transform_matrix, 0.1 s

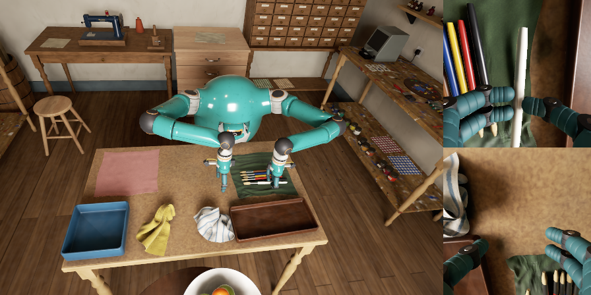R 477 -105 98, 6 0 -100, -100 1 -6, 68, tips 0 -43 145, 12 42 147, -12 42 147. L 472 129 63, 0 -2 -100, 100 -5 0, 7, tips 0 14 129, 12 -11 130, -12 -11 131. Base. Camera 1189 -264 1000, -71 14 -69, 13 99 7
right matrix: -0.006 -0.998 0.061 0.477 -1.000 0.006 0.000 -0.105 0.000 -0.061 -0.998 0.098; gripper: 0.068; thumb: 0.000 -0.043 0.145; index: 0.012 0.042 0.147; middle: -0.012 0.042 0.147
left matrix: 0.055 0.998 0.002 0.472 0.998 -0.055 -0.016 0.129 -0.016 0.003 -1.000 0.063; gripper: 0.007; thumb: 0.000 0.014 0.129; index: 0.012 -0.011 0.130; middle: -0.012 -0.011 0.131
base: 0.000 0.000 0.000

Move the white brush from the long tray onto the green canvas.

right matrix: -0.006 -0.998 0.062 0.477 -1.000 0.006 0.000 -0.105 0.000 -0.062 -0.998 0.098
left matrix: 0.016 1.000 0.003 0.441 1.000 -0.016 -0.016 0.136 -0.016 0.004 -1.000 0.056; gripper: 0.000; thumb: 0.000 0.011 0.128; index: 0.012 -0.008 0.129; middle: -0.012 -0.009 0.130
